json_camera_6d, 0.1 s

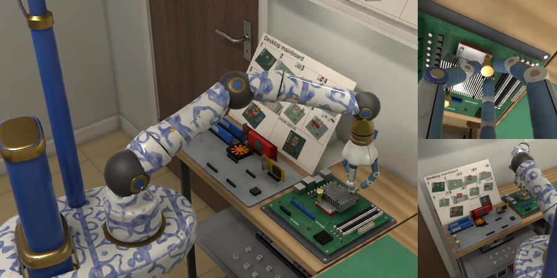R 401 124 1777, 4 82 57, 46 50 -74, 22, tips 0 -18 146, 18 7 147, -16 11 147. Base. Camera 1212, -4 -82 -57
{"arm": {"position": [0.401, 0.124, 1.777], "rotation": [0.889, -0.292, 0.353, 0.456, 0.497, -0.739], "gripper": 0.022, "thumb": [0.000, -0.018, 0.146], "index": [0.018, 0.007, 0.147], "middle": [-0.016, 0.011, 0.147]}, "base": [0.000, 0.000, 0.000]}

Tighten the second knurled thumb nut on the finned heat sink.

{"arm": {"position": [0.400, 0.125, 1.777], "rotation": [0.603, -0.479, 0.638, 0.797, 0.322, -0.512], "gripper": 0.021, "thumb": [0.000, -0.016, 0.146], "index": [0.018, 0.006, 0.147], "middle": [-0.016, 0.012, 0.147]}, "base": [0.000, 0.000, 0.000]}
